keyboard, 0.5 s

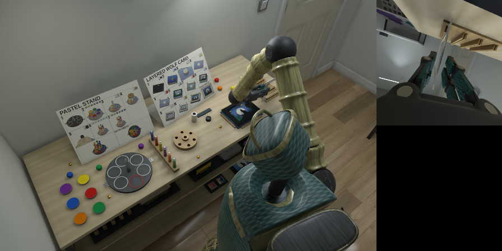R 446 1153 1266, 79 27 54, -57 3 82, 24. Base. Camera 1257, 0 76 65, 100 0 0

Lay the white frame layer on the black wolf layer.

> r4 x24
